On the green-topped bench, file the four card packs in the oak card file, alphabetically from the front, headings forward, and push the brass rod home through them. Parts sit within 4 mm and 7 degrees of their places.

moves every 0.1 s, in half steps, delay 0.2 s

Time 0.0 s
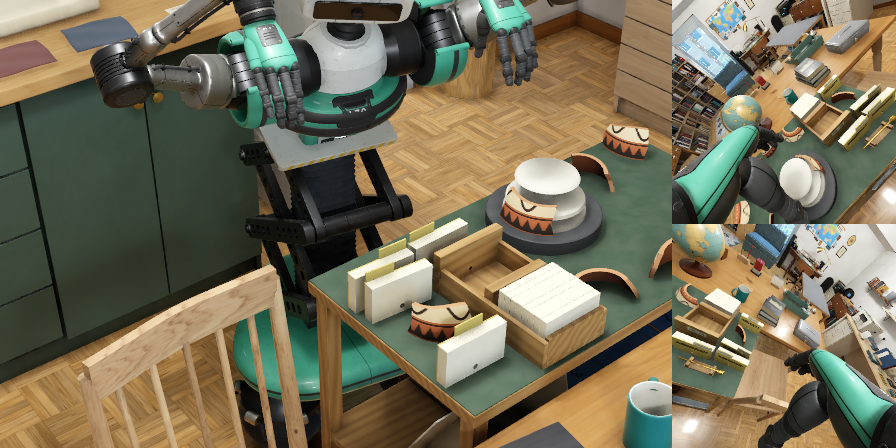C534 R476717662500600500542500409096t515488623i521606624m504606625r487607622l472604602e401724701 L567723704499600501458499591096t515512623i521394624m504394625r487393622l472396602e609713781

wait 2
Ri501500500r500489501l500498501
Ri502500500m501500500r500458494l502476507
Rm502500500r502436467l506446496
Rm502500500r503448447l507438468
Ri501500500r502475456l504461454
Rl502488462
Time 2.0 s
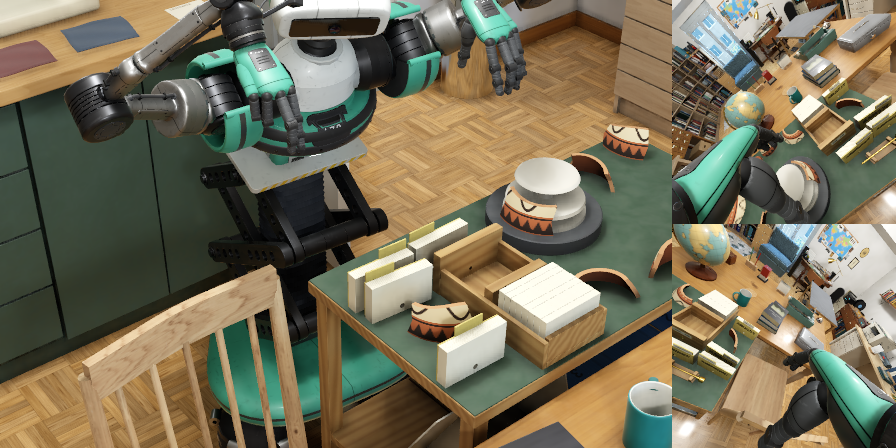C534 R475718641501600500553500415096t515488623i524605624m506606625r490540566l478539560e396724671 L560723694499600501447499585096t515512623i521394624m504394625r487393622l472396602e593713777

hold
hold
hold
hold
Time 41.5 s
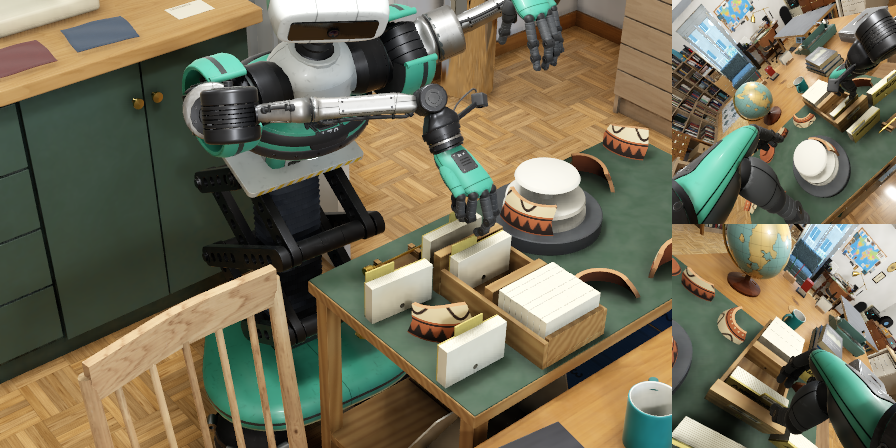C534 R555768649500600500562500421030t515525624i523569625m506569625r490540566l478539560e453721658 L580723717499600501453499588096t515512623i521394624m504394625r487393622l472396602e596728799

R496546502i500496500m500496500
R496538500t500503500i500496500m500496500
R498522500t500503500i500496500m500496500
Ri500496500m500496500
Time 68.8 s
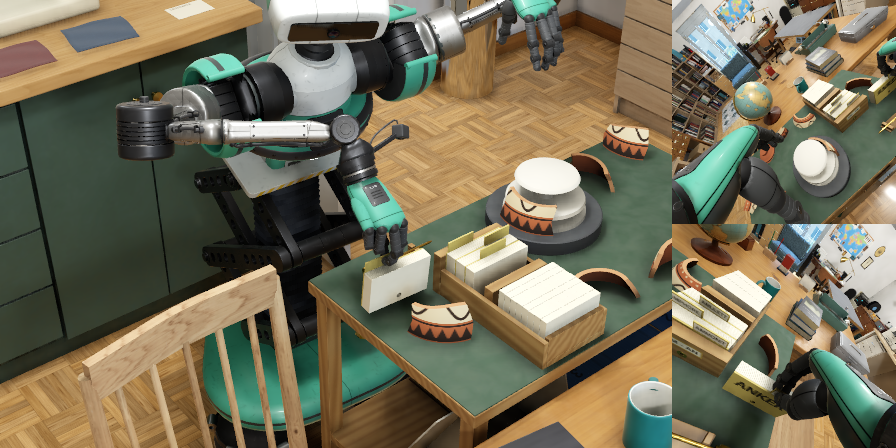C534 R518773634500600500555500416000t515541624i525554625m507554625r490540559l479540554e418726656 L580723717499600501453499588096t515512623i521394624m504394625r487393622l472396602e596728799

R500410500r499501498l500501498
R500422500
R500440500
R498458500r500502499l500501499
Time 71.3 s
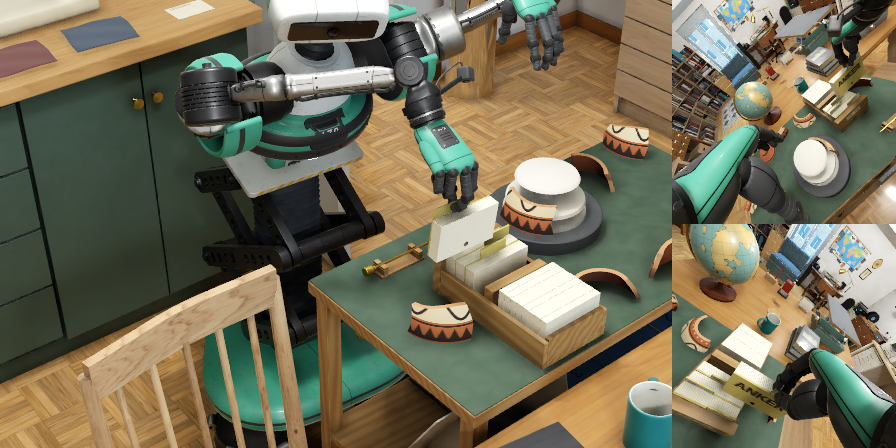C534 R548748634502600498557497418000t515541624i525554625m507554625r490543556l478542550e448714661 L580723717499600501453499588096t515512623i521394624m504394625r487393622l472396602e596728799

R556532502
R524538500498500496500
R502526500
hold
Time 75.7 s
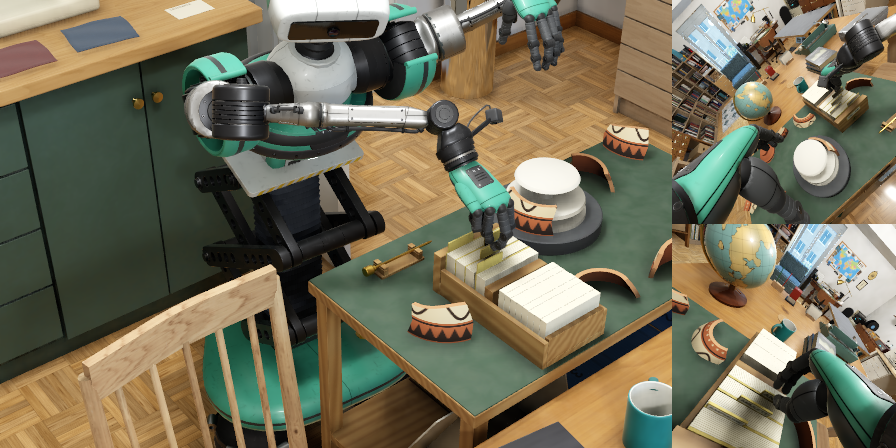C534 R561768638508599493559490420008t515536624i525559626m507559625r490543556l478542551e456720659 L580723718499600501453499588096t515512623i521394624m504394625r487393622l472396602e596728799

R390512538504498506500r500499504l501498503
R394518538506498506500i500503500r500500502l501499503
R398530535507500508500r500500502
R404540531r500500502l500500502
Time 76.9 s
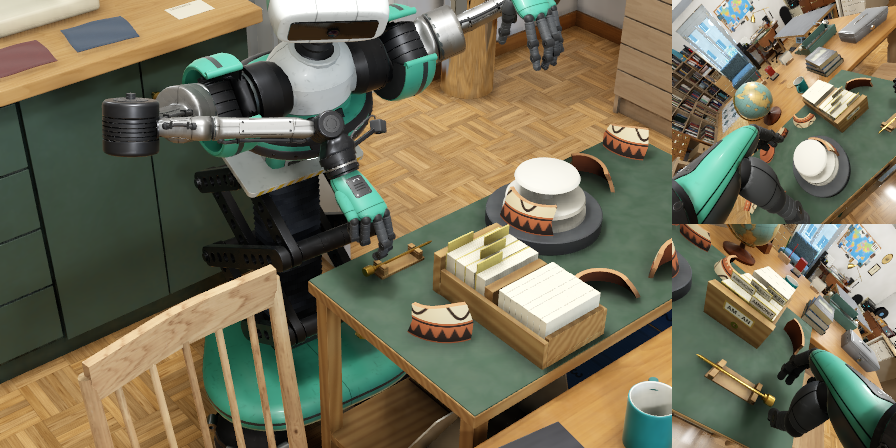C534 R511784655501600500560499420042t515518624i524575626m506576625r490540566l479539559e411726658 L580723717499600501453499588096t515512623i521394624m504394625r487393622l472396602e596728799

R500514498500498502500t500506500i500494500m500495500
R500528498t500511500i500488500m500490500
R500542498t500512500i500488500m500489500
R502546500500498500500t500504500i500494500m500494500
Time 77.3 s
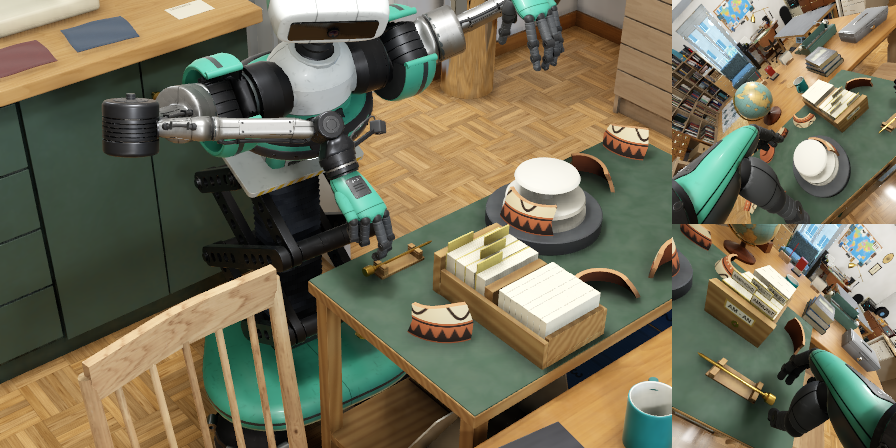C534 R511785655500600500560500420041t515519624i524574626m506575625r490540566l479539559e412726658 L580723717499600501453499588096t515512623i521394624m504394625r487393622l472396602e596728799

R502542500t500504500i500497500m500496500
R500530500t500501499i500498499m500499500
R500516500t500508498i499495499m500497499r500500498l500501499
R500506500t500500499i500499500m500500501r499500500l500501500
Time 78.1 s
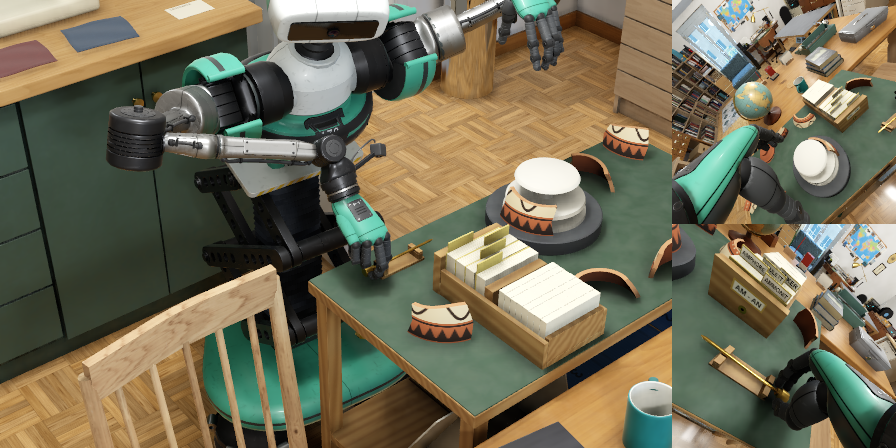C534 R511796654500600500561500421015t515532623i524561625m506563625r490540565l479539559e413730656 L580723717499600501453499588096t515512623i521394624m504394625r487393622l472396602e596728799

Ri499493498r500500497l501501498
Rt501510497l501501498
Rt501508498i499495499m499495499r500500497l500500498
Rt501513496i499493498m499494498r500501497l500500498
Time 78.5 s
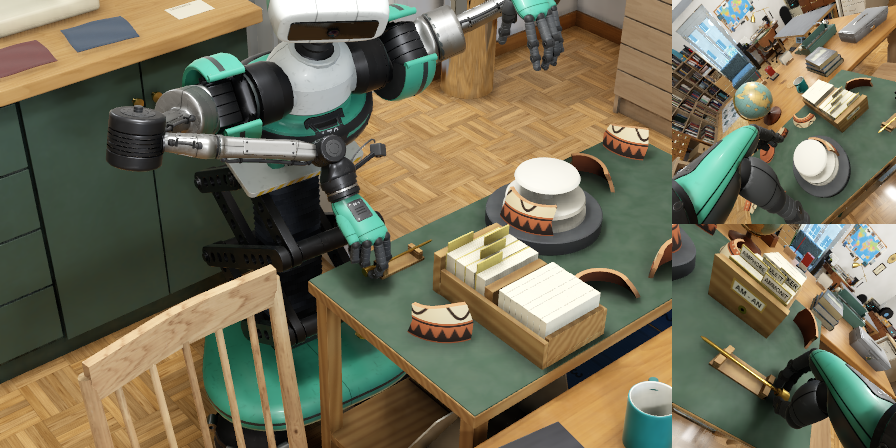C534 R511796654500600500561500421012t515535623i523559625m507562624r490540562l479540556e413730656 L580723717499600501453499588096t515512623i521394624m504394625r487393622l472396602e596728799

R500498500t502515495i499492497m499493497l500500498
R500490500t502517494i499490496m500491496r500501498l500501498
R500476500i499491497r500501498
R500464500m500492497l500501499e495482508
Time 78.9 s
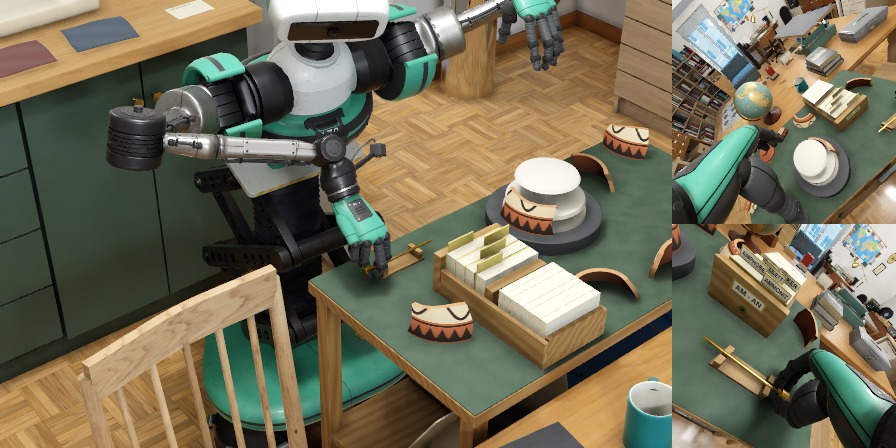C534 R511796654500600500561500421011t515534623i523559625m506562625r490541558l479540553e413730656 L580723717499600501453499588096t515512623i521394624m504394625r487393622l472396602e596728799

R498456500
R500458500t502517494r499501499l500501499
R500464500
R500476500
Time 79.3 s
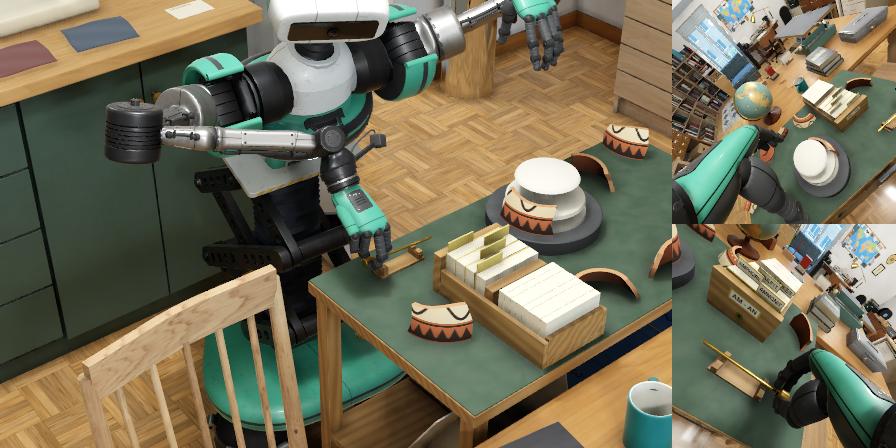C534 R511790654500600500561500421011t515534623i524558625m506561625r490542557l478541552e412727657 L580723717499600501453499588096t515512623i521394624m504394625r487393622l472396602e596728799

hold
hold
R500498500
hold
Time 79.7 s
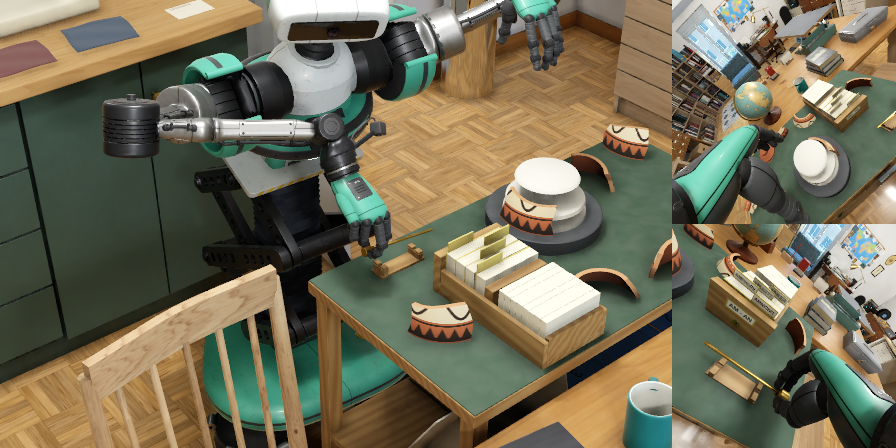C534 R511785654500600500561500421010t515535623i524558625m506561625r490542556l478542551e412726658 L580723717499600501453499588096t515512623i521394624m504394625r487393622l472396602e596728799

R500498502
R496500506502508500500
R493502513502518500500
R489504521504528500500
R488504527504534500500
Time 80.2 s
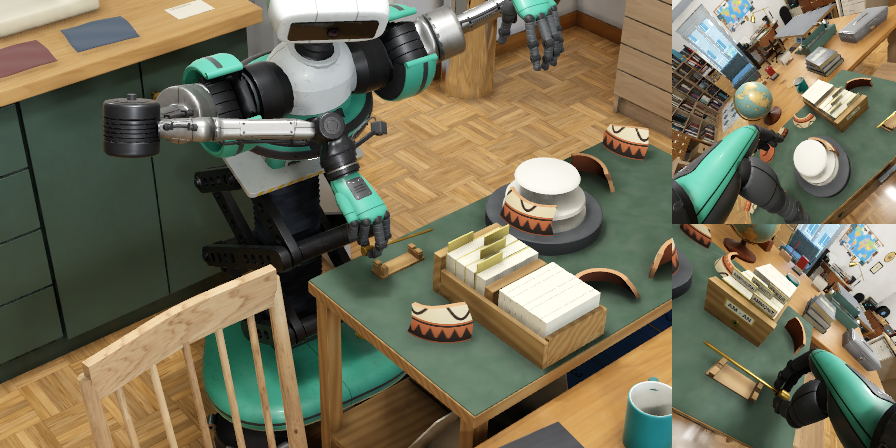C534 R511785655500600501558501419010t515535623i524558625m506561625r490542556l478542551e412726658 L580723717499600501453499588096t515512623i521394624m504394625r487393622l472396602e596728799

R488504531506538500500
R492506533506540500500e540474501
R494506532506540500500
R498504532504540500500
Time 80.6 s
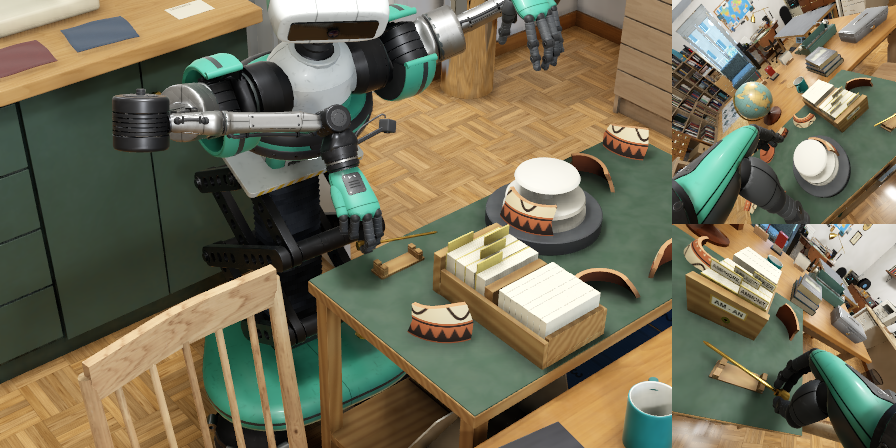C534 R509786661501600504538503407010t515535623i524558625m506561625r490542556l478542551e416724658 L580723717499600501453499588096t515512623i521394624m504394625r487393622l472396602e596728799

R500506534506540500500
R505506536506540500500
R509506535506540498500
R511504537506540498500
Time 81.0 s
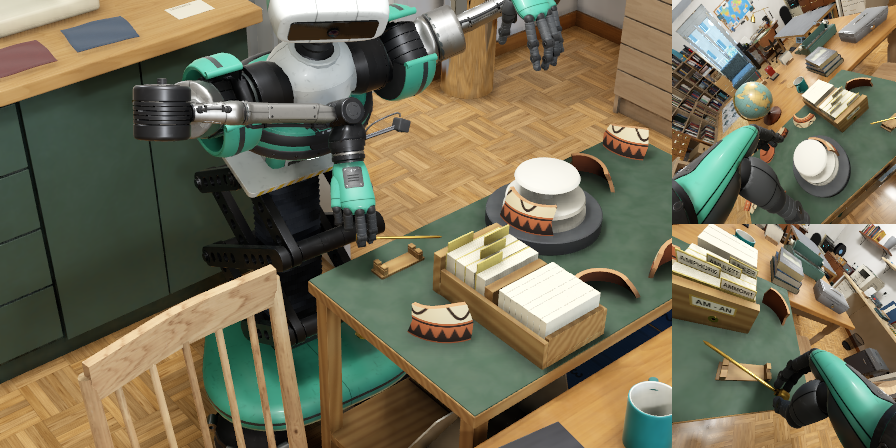C534 R509788667503600507510507401010t515535623i524558625m506561625r490542556l478542551e425719658 L580723717499600501453499588096t515512623i521394624m504394625r487393622l472396602e596728799

R515506537506540498500e561482510
R519506537504540498500
R523504534504540496500
R525506534504540496500
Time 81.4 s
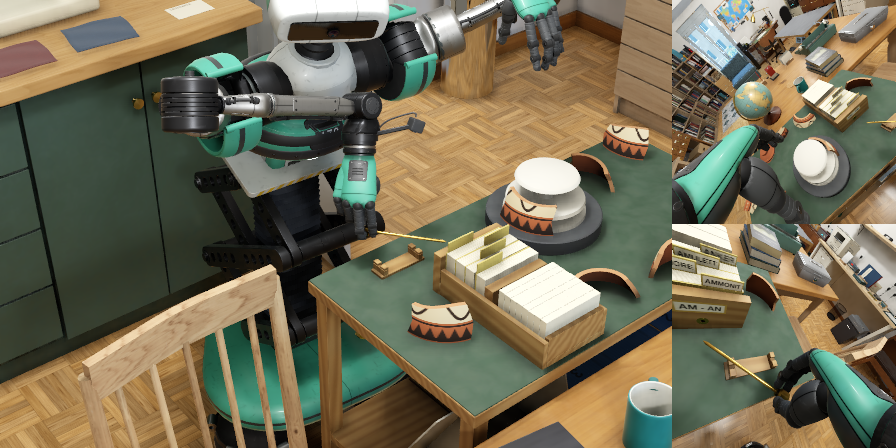C534 R511789675508599510482511402010t515535623i524558625m506561625r490542556l478542551e437716658 L580723717499600501453499588096t515512623i521394624m504394625r487393622l472396602e596728799

R526506532504540496500
R530506532504538494500
R534504530504538494500t503517494i498491497r500501500
R536506529504540494500
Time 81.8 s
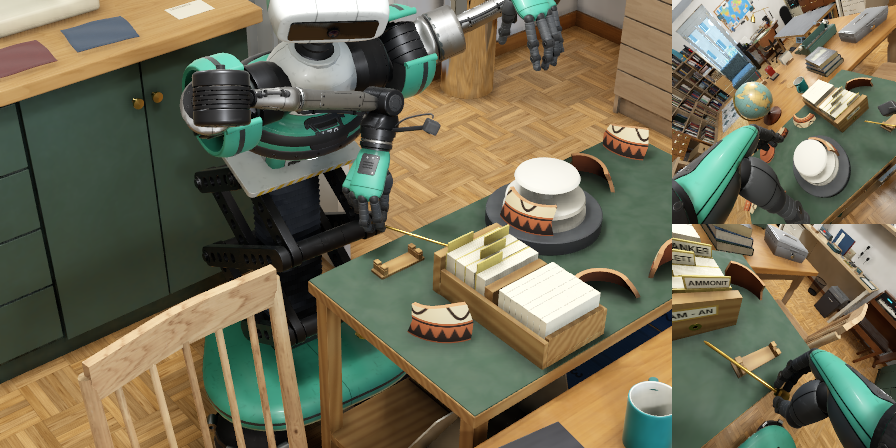C534 R517790682513599509456514411010t515535623i524558625m506561625r490542556l478542551e450714661 L580723717499600501453499588096t515512623i521394624m504394625r487393622l472396602e596728799

R538506527502538496500
R538506523502536496500
R531502518502528496500
R521502513502520496500
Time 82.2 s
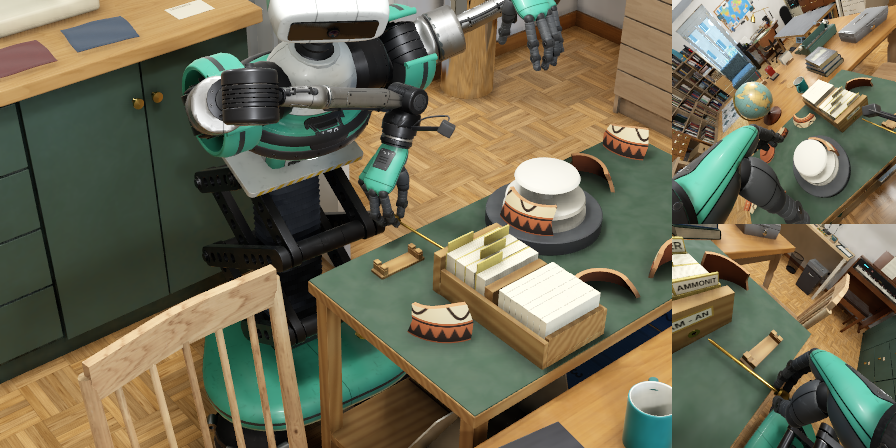C534 R525792687519598506435517426010t516535623i524559625m506561625r490543556l478542551e461715664 L580723717499600501453499588096t515512623i521394624m504394625r487393622l472396602e596728799

R511500507
R504500502500504498500
hold
hold
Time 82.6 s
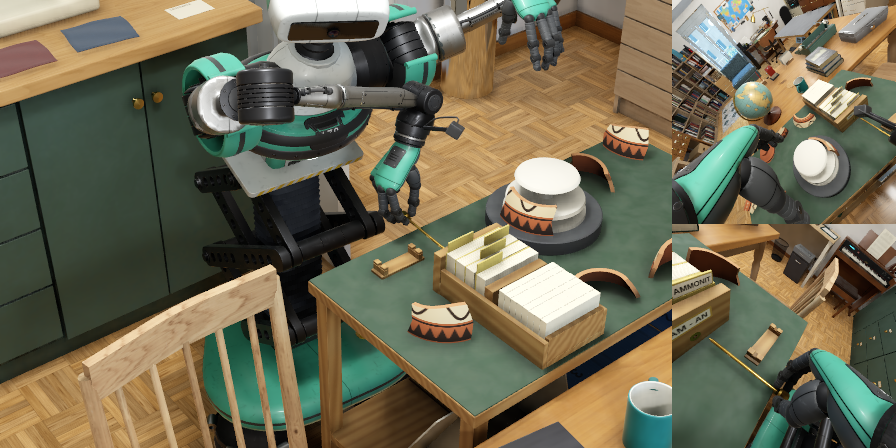C534 R529792689521598504426519435010t516535623i524559625m506561625r490543556l478542551e467717666 L580723717499600501453499588096t515512623i521394624m504394625r487393622l472396602e596728799

hold
R508496499t501517494i497490496m500493497e505492508
R516494499e509494509
R518494499
R512496501
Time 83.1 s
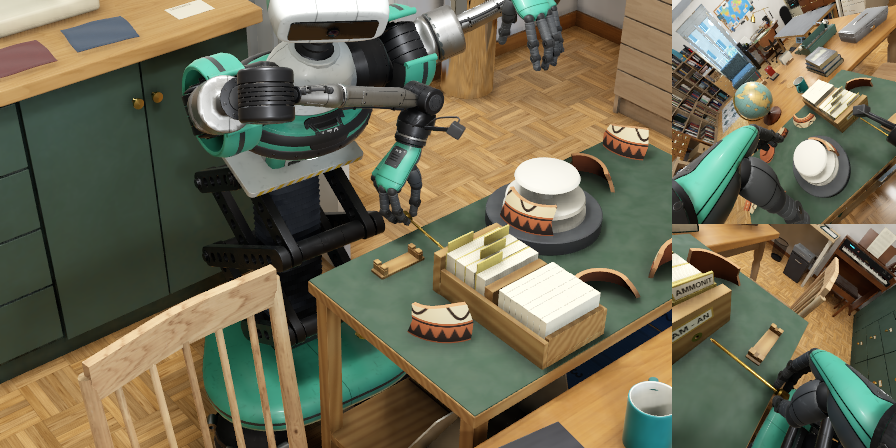C534 R530792689522598504426519435010t516535623i524559625m506561625r490543556l478542551e468716666 L580723717499600501453499588096t515512623i521394624m504394625r487393622l472396602e596728799

R506496500
hold
hold
R504500498500498500500
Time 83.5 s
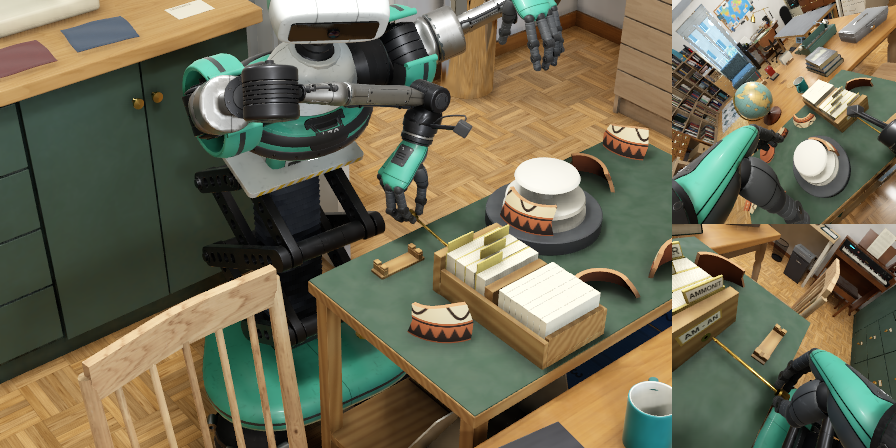C534 R532791689522598504426519435010t515535623i523559625m506561625r490543556l478542551e469716667 L580723717499600501453499588096t515512623i521394624m504394625r487393622l472396602e596728799

R510502497500496500500
R510502497
R506502498
R502506494
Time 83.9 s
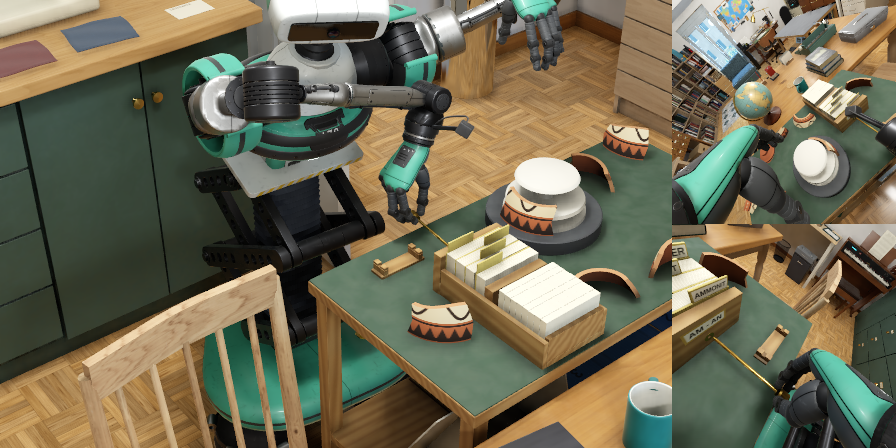C534 R533792689522598504427519434010t515535623i523559625m506561625r490543556l478542551e470716667 L580723717499600501453499588096t515512623i521394624m504394625r487393622l472396602e596728799

R501508492
R503510490i500495499m500496499
R503508492t499491504i502504502m500503503r500497510l501497509
R504504496t499493504i501501502m500501503
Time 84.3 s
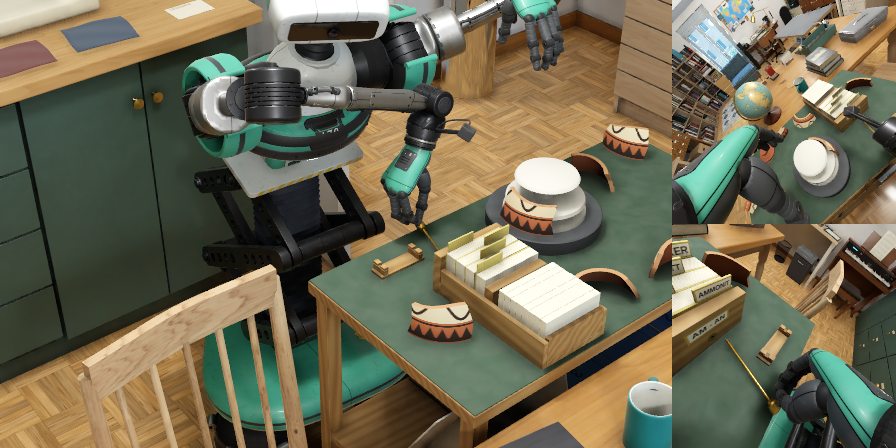C534 R534793687522598504427519434000t516545620i522554623m506555622r490543556l478542551e470717667 L580723717499600501453499588096t515512623i521394624m504394625r487393622l472396602e596728799

R504500498t499496503i501499501m500500502
Rt500502501i500497501m500497501l500500502
R500500498t500504500i500495500m500496500
Rt500504500m500496500
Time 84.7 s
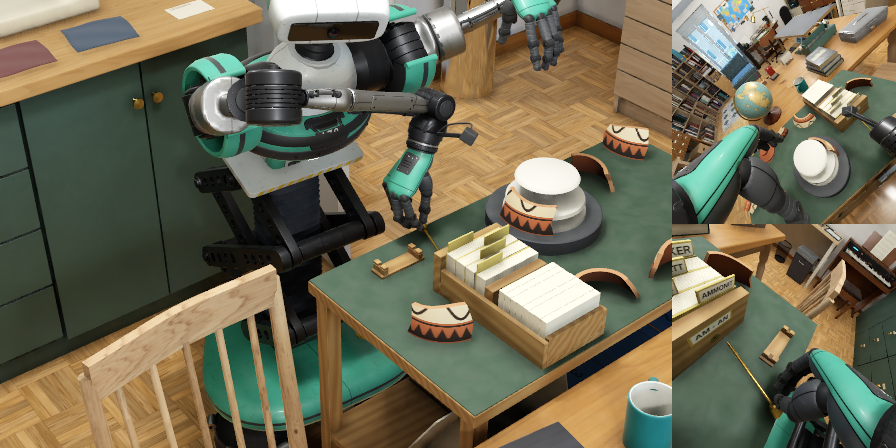C534 R535794686522598504427519434001t515539624i524554625m506555625r490540566l479539560e471718667 L580723717499600501453499588096t515512623i521394624m504394625r487393622l472396602e596728799

Rt501507498i499495498m500497498r500500499l500500499
Rt502515495i498492497m499493497r500500497l501500497
R500498502500502502500t502513495i498495498m499495497r500500498l501500498
R502496504500506504500t501499499i501506501m500505500
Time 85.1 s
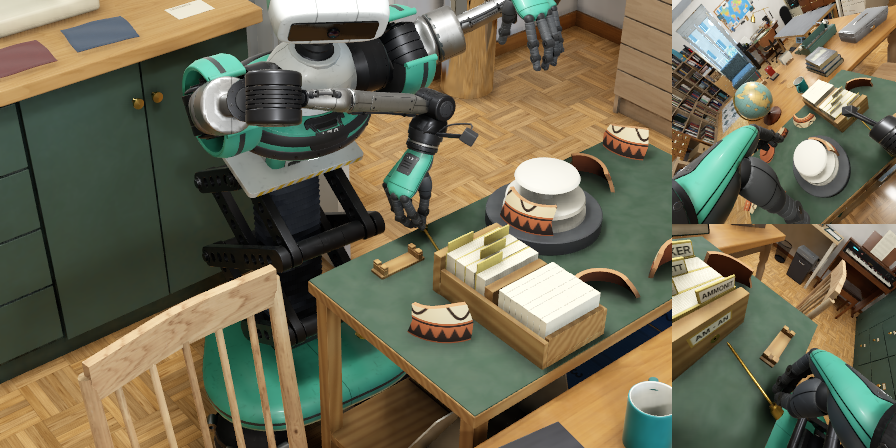C534 R535794686522598504427519434000t515543624i524551625m506552625r490540565l478539559e471718667 L580723717499600501453499588096t515512623i521394624m504394625r487393622l472396602e596728799

R502496506500508504500t501485501i502515501m501518502r500500502l500500502
R502494506498510506500t500477501i502521501m501522502
R502494504498510506500t500479501i500517500m500516501
R502494506500512506500m500507499r500500501
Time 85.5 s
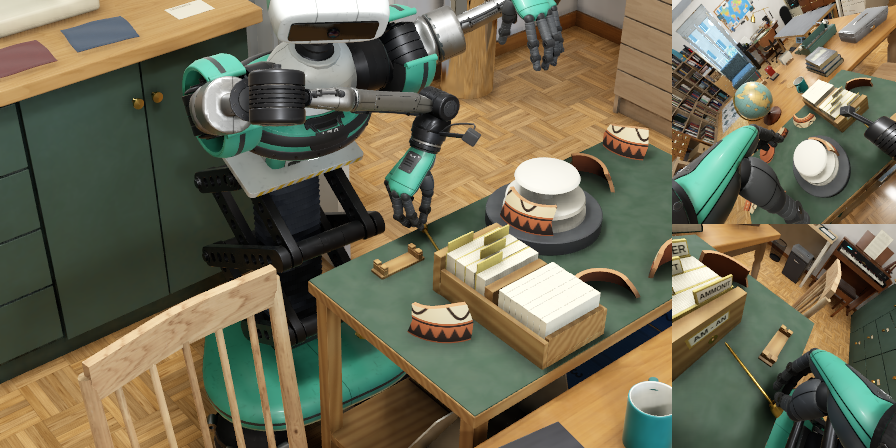C534 R535793687520598504424517437009t516537624i525559626m506562626r490540565l479539558e472718668 L580723717499600501453499588096t515512623i521394624m504394625r487393622l472396602e596728799

R502496504500512506500t500495500
R502496506501510508500i499501499
R502496504499510508500
R502498506500510506500
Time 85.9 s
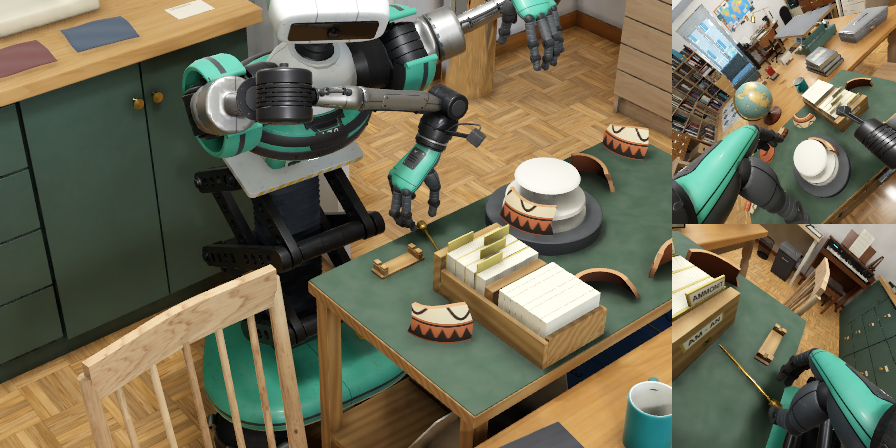C534 R535792687515599502419514443037t515521624i524573626m506573625r490540566l479539559e475719669 L580723717499600501453499588096t515512623i521394624m504394625r487393622l472396602e596728799

R502500506500512506500
R504500506500512506500
R504500506498510506500
R502500504498510506500
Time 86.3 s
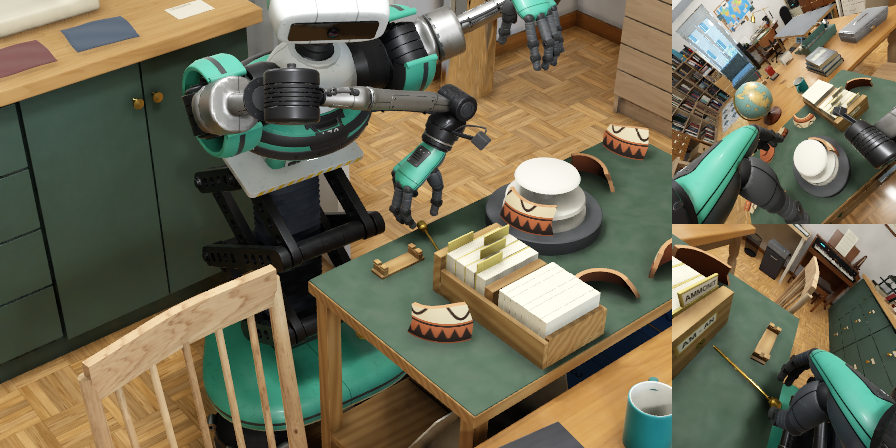C534 R536792689510599501414510450038t515520625i524573625m506573625r490540566l479539559e478720671 L580723717499600501453499588096t515512623i521394624m504394625r487393622l472396602e596728799

R502500504500510506500e514518501
R502500504500512506500e514524497
R502500504500512506500e516528497
R502500506498510506500
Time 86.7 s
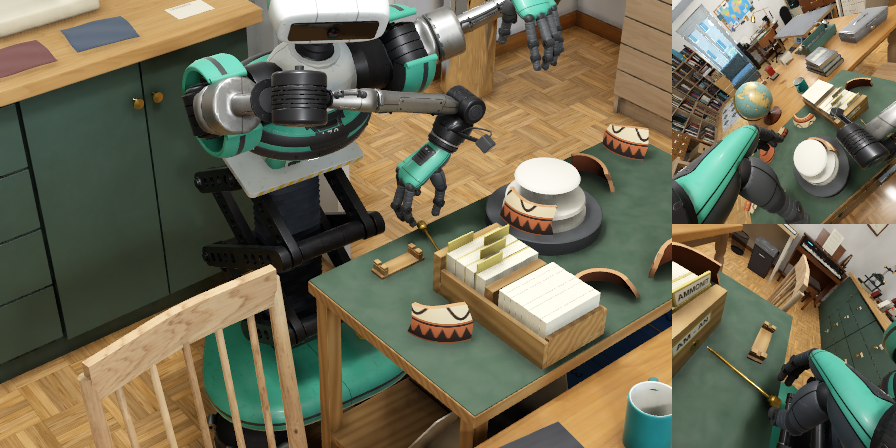C534 R536792689506600500410506456038t515520625i524573625m506573625r490540566l479539559e481721672 L580723718499600501453499588096t515512623i521394624m504394625r487393622l472396602e596728799

R502502506498510506500e514524499
R504498506500510506500
R502500504500508504500e510520499
hold
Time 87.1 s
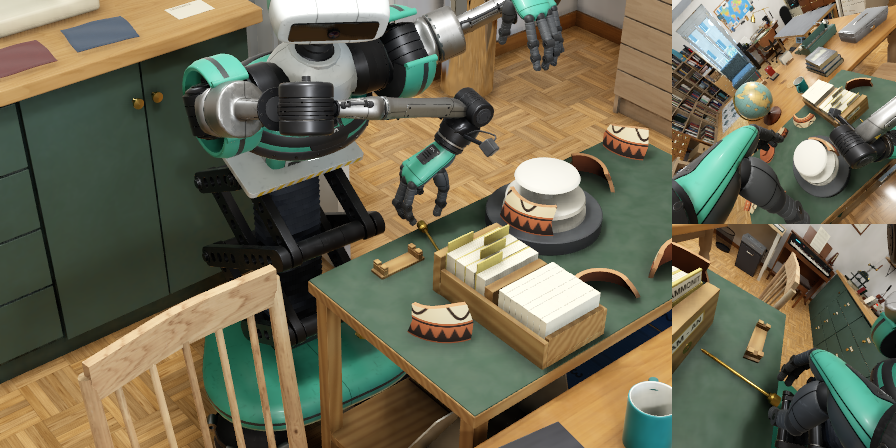C534 R537792690502600500407501463038t515520625i524573625m506573625r490540566l479539559e484726672 L580723717499600501453499588096t515512623i521394624m504394625r487393622l472396602e596728799

hold
R500498500500500500500
hold
R498500500t500503500i500499500m500498500
R498510500t500506500i500496500m500495500
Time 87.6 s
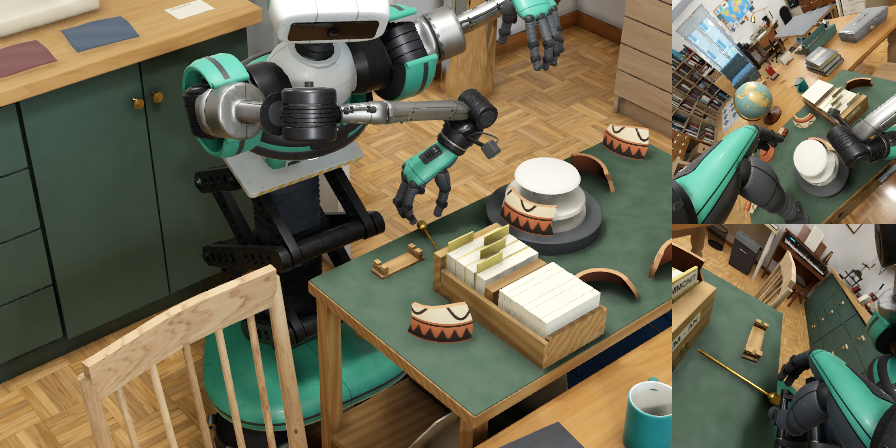C534 R537793691500600500406500466038t515520625i524573625m506573625r490540566l479539559e485729672 L580723717499600501453499588096t515512623i521394624m504394625r487393622l472396602e596728799

R500520500e501522492
R500524500i500496500e507532491
R500524500t500505499i500499500m500498499e503532490
R500524500t499500500i500499500m500499500e501526492
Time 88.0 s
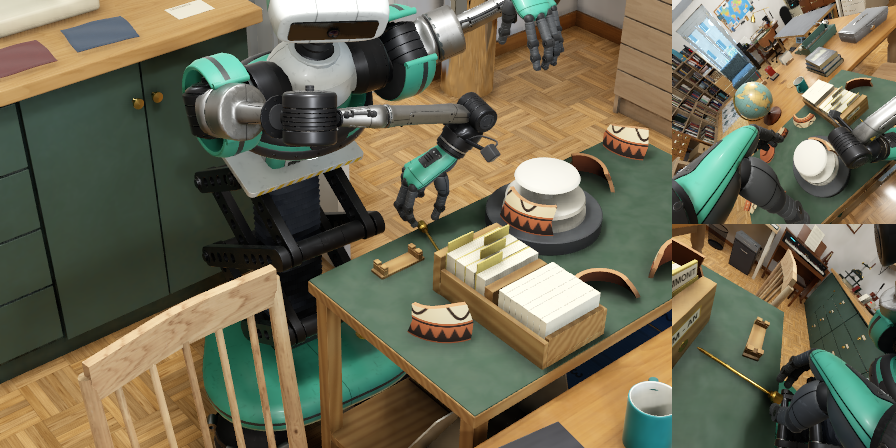C534 R537795691500600500406500466029t515525625i524569625m506569625r490540566l479539559e485730672 L580723718499600501453499588096t515512623i521394624m504394625r487393622l472396602e596728799

R500522500t500499500e504522496
R498514500e502516496
Rt500499500e500506498
hold
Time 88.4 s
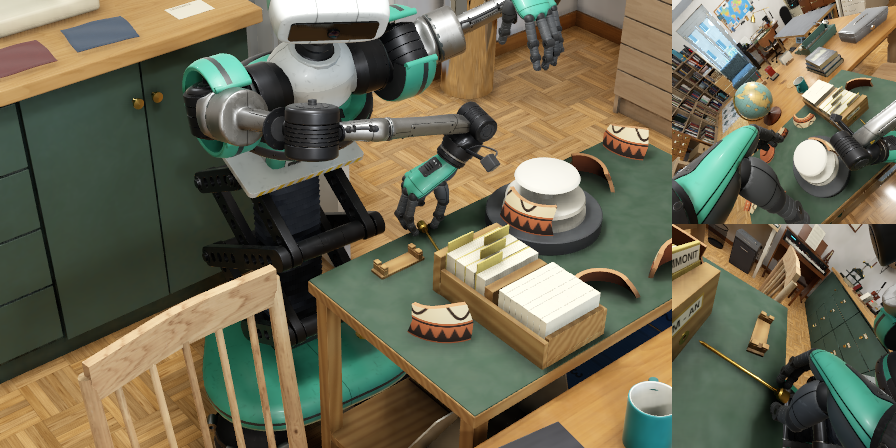C534 R537800691500600500406500466027t515526624i524568625m506567625r490540566l479539559e486736670 L580723717499600501453499588096t515512623i521394624m504394625r487393622l472396602e596728799

R500502500
hold
Rt500504500i500496500m500495500
hold
Rt500505500i500496500m500495500
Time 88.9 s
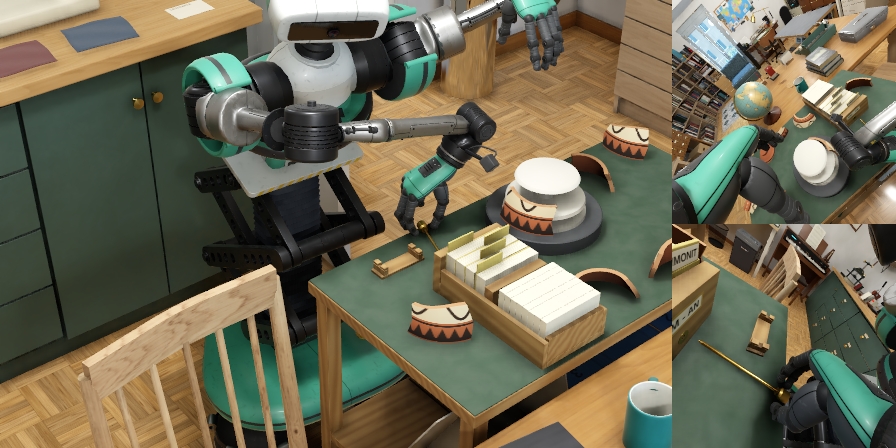C534 R537800691501600500406500466027t515526624i524568625m506567625r490540566l479539559e486736670 L580723718499600501453499588096t515512623i521394624m504394625r487393622l472396602e596728799

Rt500503500m500499500
Rt500506499m500498499
Rt501512497i499496499m500495498r500500498l500501498
Rt501518495i499493498m500492497r500500497l501500497
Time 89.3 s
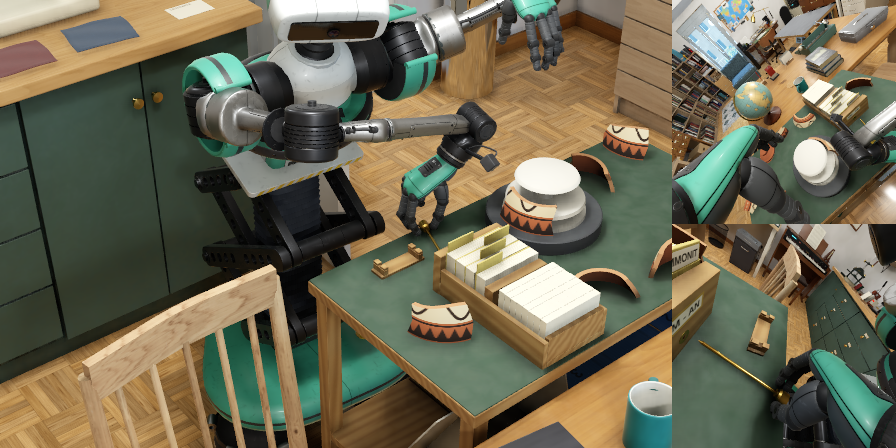C534 R537800691501600500406501466021t515528625i524564625m506562625r490540566l479539559e486736670 L580723718499600501453499588096t515512623i521394624m504394625r487393622l472396602e596728799

Rt501516495i499493498
Rm499491497r500500497l501501497
Ri500495499r500500497l501500498
Rl500500498
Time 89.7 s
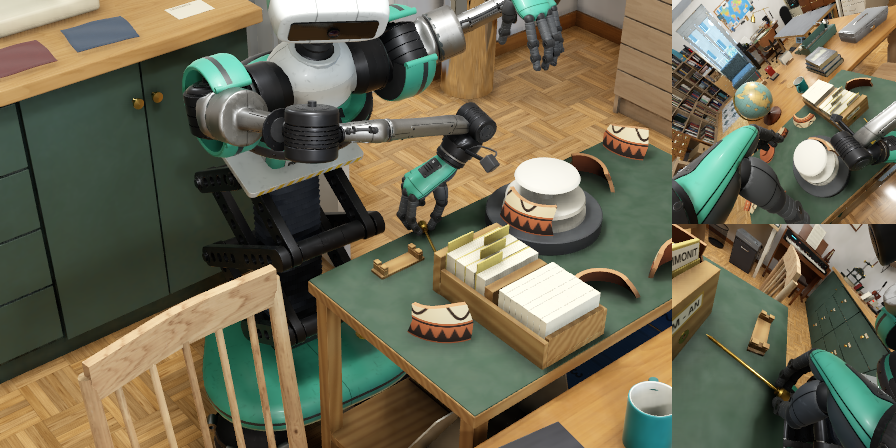C534 R537800691501600500406500466012t516534623i523560624m507561625r490540563l479539557e486737670 L580723717499600501453499588096t515512623i521394624m504394625r487393622l472396602e596728799

Rt500511497r500500497l500500498
Rt500510497i499497498m500494497l500500498
Rt500508498i499498499m500495498r500501497l500501498
Rt499506498m500496498l500501498
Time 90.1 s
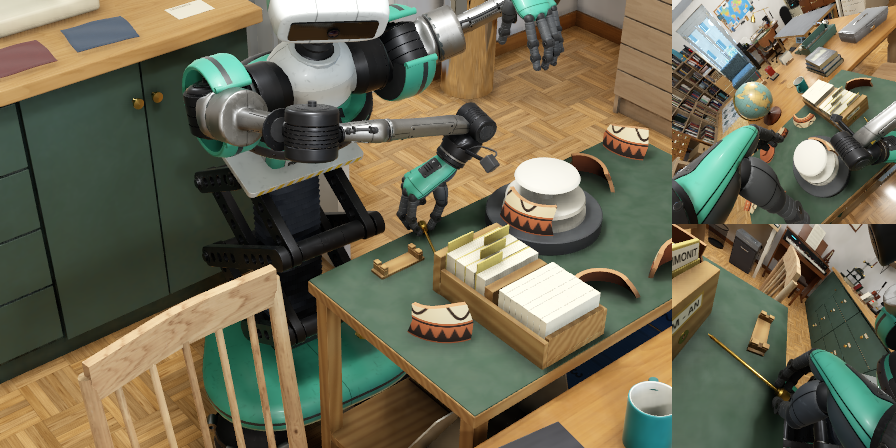C534 R537800691500600500406500466012t516534623i524560625m506560625r490540560l479539554e486737670 L580723717499600501453499588096t515512623i521394624m504394625r487393622l472396602e596728799

Ri500498500m500494498r500501498
Rr500501499l500501499
Rt500509498i500496499m500493497l500501499
Rt500515496i499493498m500490496r500502499
R500498500t500516495
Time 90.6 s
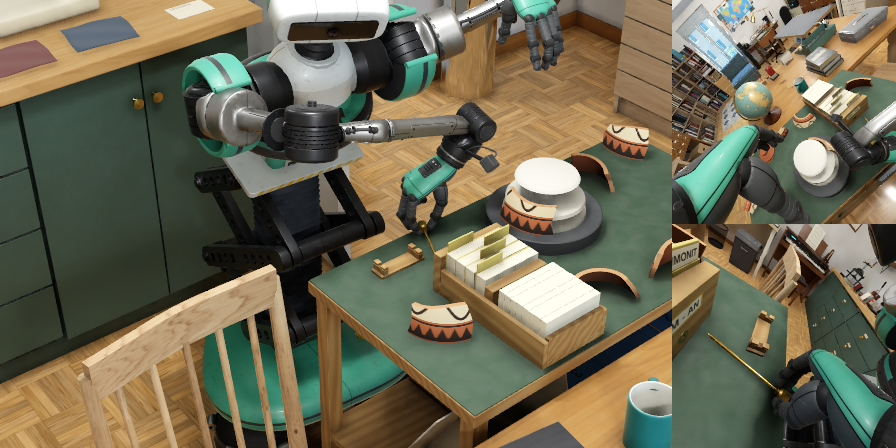C534 R537800691500600500406500466013t516533623i523560625m506561625r490541557l478541552e486737670 L580723717499600501453499588096t515512623i521394624m504394625r487393622l472396602e596728799

R500492500t500517494i499493497m499489495
R500484500
R500472500e498476506
R500464500e497464510
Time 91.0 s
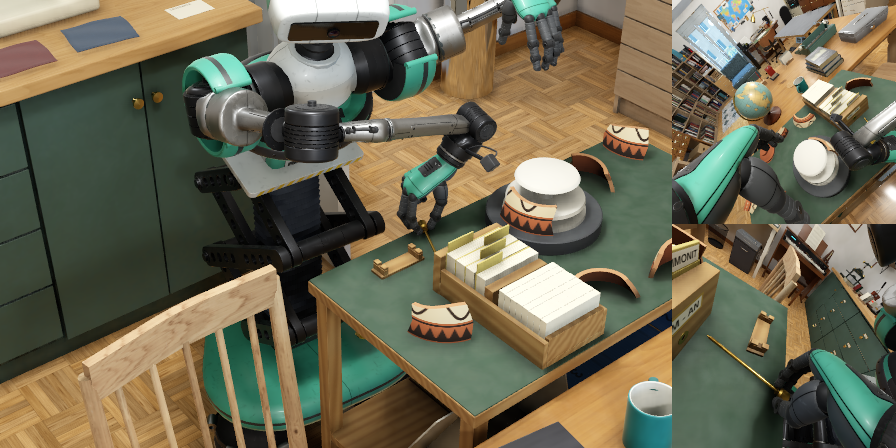C534 R537799691500600500406500466012t516534624i523559624m506560625r490543556l478542551e486736670 L580723717499600501453499588096t515512623i521394624m504394625r487393622l472396602e596728799

R500464502e495464510
R500468502e497470510
R498482500
hold
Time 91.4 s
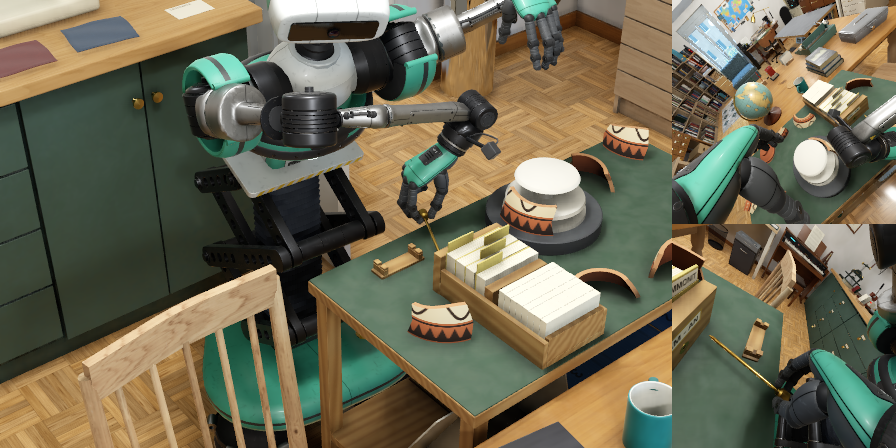C534 R537792691500600500406500466011t516534624i524560624m506560625r490543556l478542551e485731671 L580723717499600501453499588096t515512623i521394624m504394625r487393622l472396602e596728799

hold
hold
hold
R494500502500494498500
R490502501500486494500
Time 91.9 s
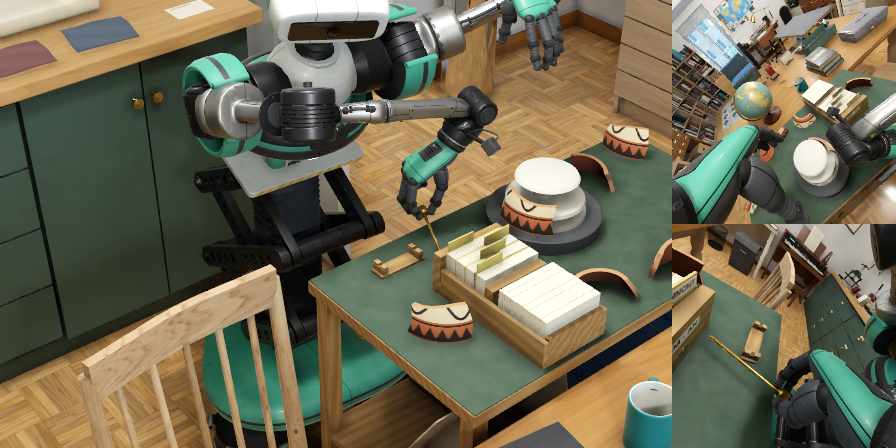C534 R537791690500600500406500466011t516534624i524560624m506560625r490543556l478542551e485729672 L580723717499600501453499588096t515512623i521394624m504394625r487393622l472396602e596728799

R482502499499476488500
R478502500499472484500e465470484
R476502498499468482500e457454489
R478502496499468484500e455464485
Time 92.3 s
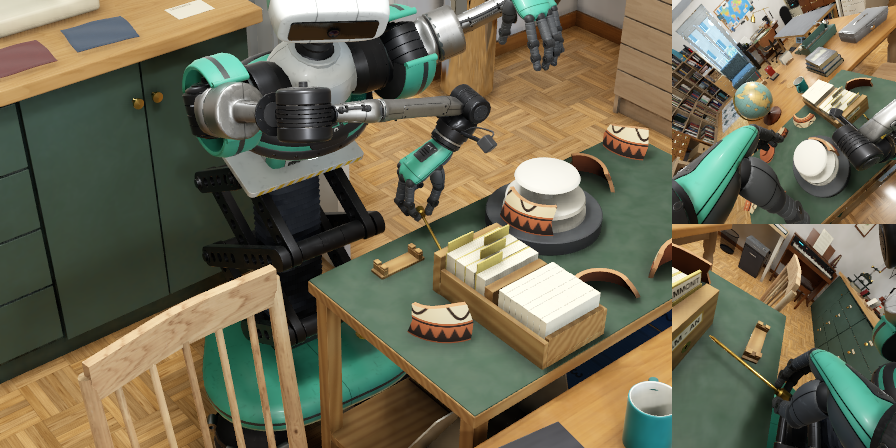C534 R535792691504600500410504458011t516534624i524560624m506560625r490543556l478542551e482727670 L580723717499600501453499588096t515512623i521394624m504394625r487393622l472396602e596728799

R479502491501468484500e454482477
R481504491503472486500e454490475
R487500491501478488500e463492481
R490502495501484492500
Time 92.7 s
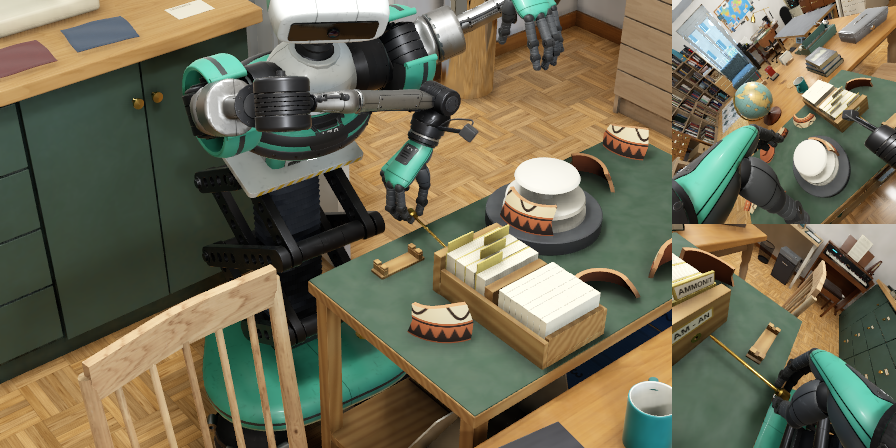C534 R531792690516599501422513439011t516534624i524560624m506560625r490543556l478542551e473721666 L580723718499600501453499588096t515512623i521394624m504394625r487393622l472396602e596728799

R496500498
hold
hold
R504504496t499516495i498493498m500488495
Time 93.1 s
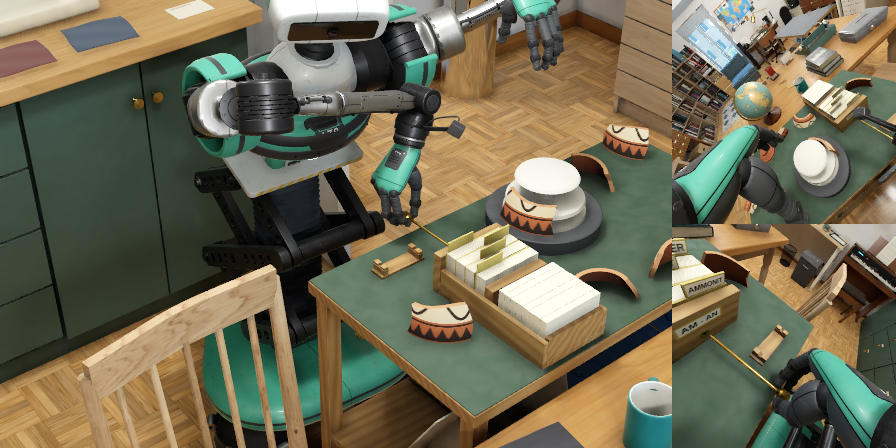C534 R530793689522597505431519430011t516534624i524560624m506560625r490543556l478542551e467720663 L580723717499600501453499588096t515512623i521394624m504394625r487393622l472396602e596728799

R508506493
R508510493
R506508496
R506508494
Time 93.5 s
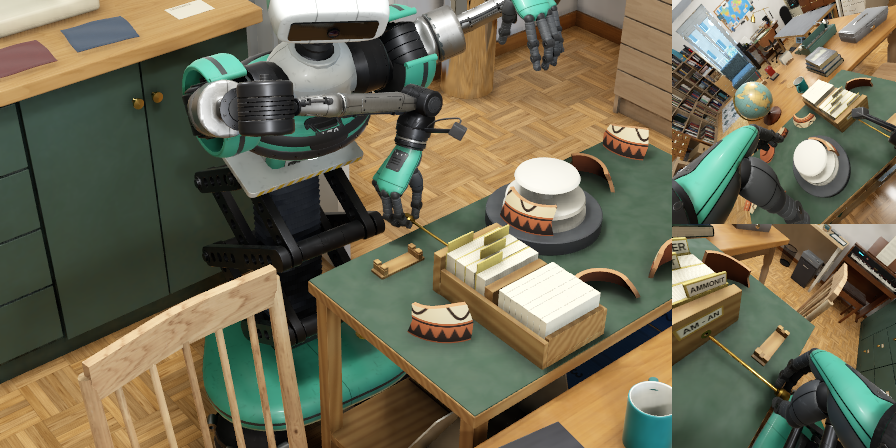C534 R530793688522597505431519430012t515533624i523559624m506560625r490543556l478542551e468721663 L580723717499600501453499588096t515512623i521394624m504394625r487393622l472396602e596728799

R505508492
R503510492
R504508494500498500500
R504504494
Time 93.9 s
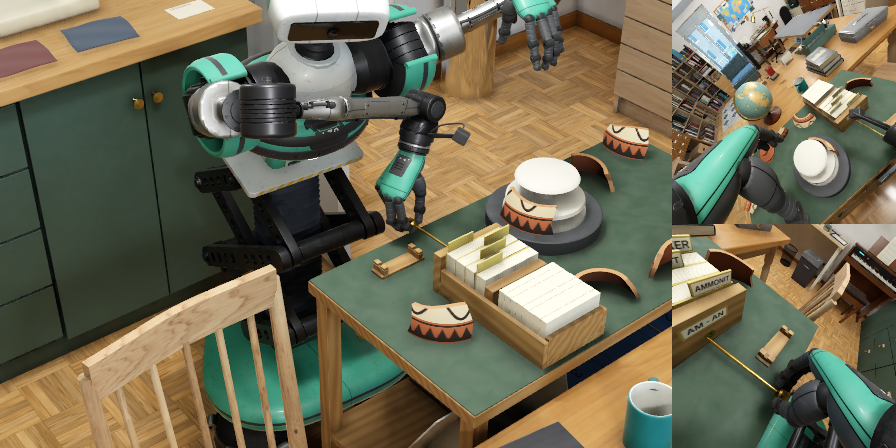C534 R532795686522597505431519430012t515533624i522559624m507560625r490543556l478542551e468722663 L580723717499600501453499588096t515512623i521394624m504394625r487393622l472396602e596728799

hold
R504498496
R504498496
Rt502518494
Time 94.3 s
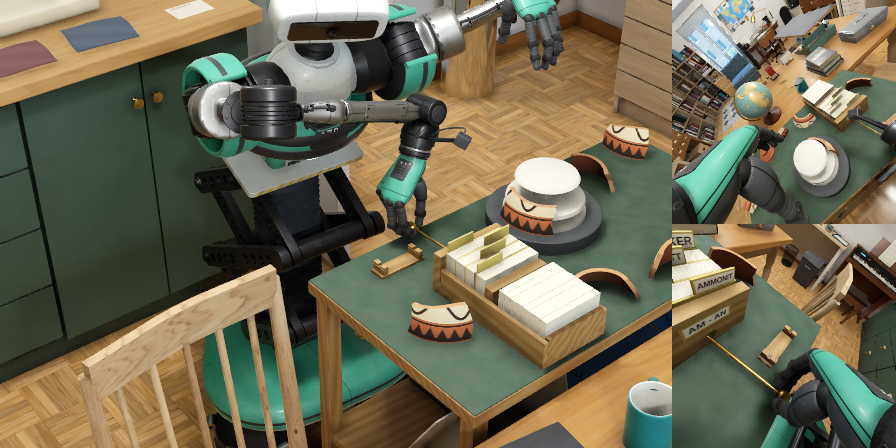C534 R532797686521598505432519429012t514533624i522559624m506559625r490543556l478542551e469723663 L580723718499600501453499588096t515512623i521394624m504394625r487393622l472396602e596728799

hold
hold
R498498502
R494498504
R492498507
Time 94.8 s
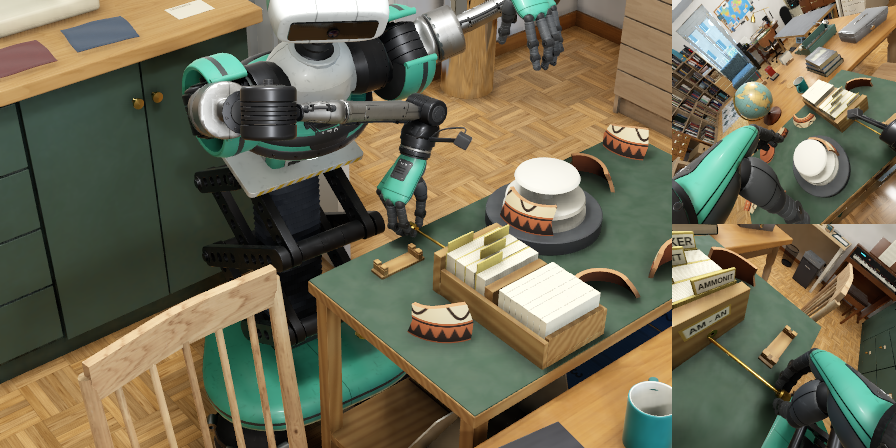C534 R532797685521598505432519429012t514533624i522558624m506560625r490543556l478542551e469723663 L580723718499600501453499588096t515512623i521394624m504394625r487393622l472396602e596728799

R490500505
R490500503
R492500499
R494498498
